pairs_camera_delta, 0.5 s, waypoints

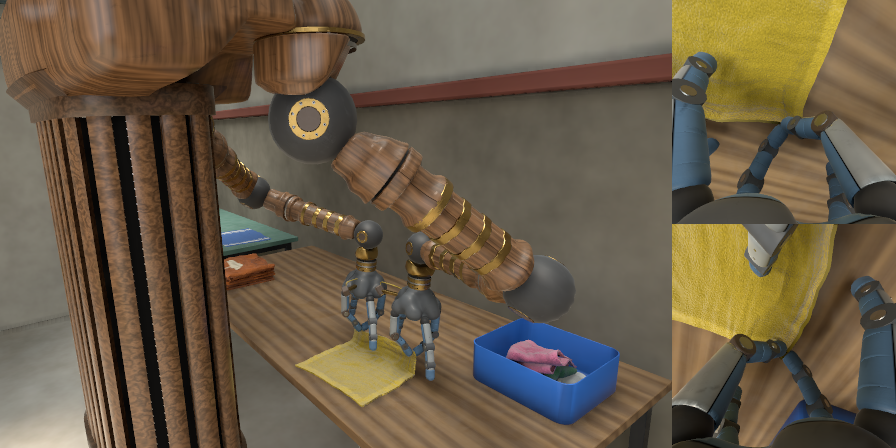R 202 335 1181, -5 98 21, 98 1 22, 0, tips 0 -8 175, 116 0 177, 0 12 174, -115 0 177. L 77 306 1328, -6 98 21, -98 -1 -22, 0, tips 0 8 175, 115 0 177, 0 -6 172, -115 0 177. Base. Camera 649, -4 -98 -22

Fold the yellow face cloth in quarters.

R: position x=-26 y=-27 z=-26 rotation rx=+1.4 ry=+0.6 rz=-2.6 grip=-1 thumb thumb_x=+0 thumb_y=+12 thumb_z=-8 index index_x=+1 index_y=+0 index_z=-1 middle middle_x=+0 middle_y=-18 middle_z=-12 ring ring_x=+0 ring_y=+0 ring_z=+0 | L: position x=-25 y=-27 z=-26 rotation rx=+1.3 ry=+0.5 rz=-2.6 thumb thumb_x=+0 thumb_y=-12 thumb_z=-8 index index_x=+0 index_y=+0 index_z=+0 middle middle_x=+0 middle_y=+14 middle_z=-10 ring ring_x=+0 ring_y=+0 ring_z=+0 | base forward=+0 left=+0 turn_left=+0.0
